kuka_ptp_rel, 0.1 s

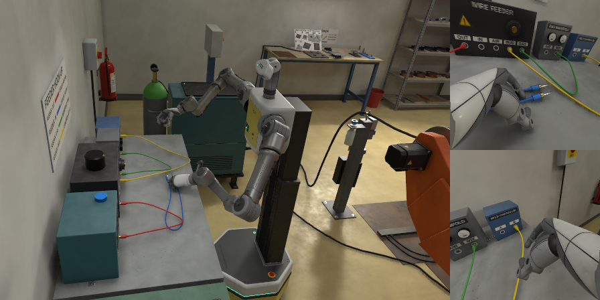R joints 11 91 -46 125 3 -39 149, 572 -420 1013, 47 48 -74, 71 -71 -1, 13, tips 16 30 122, 18 72 123, 7 46 80, -11 44 71. L joints 27 41 -73 115 -13 -45 120, 518 6 866, 9 -68 -73, -100 -8 -5, 13, tips 16 -30 121, 18 -72 123, 7 -47 80, -10 -44 71. Torso joints 795. Base. Camera 716 1667 2019, -23 -84 -48, -97 21 9

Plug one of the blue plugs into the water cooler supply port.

R: PTP_REL {A1 0.06, A2 0.03, A3 -0.01, A4 0.00, A5 0.09, A6 0.01, A7 -0.04}
L: PTP_REL {A1 -0.29, A2 0.25, A3 -0.88, A4 1.00, A5 -1.18, A6 -0.87, A7 0.84}
L: GRIP(14.3)
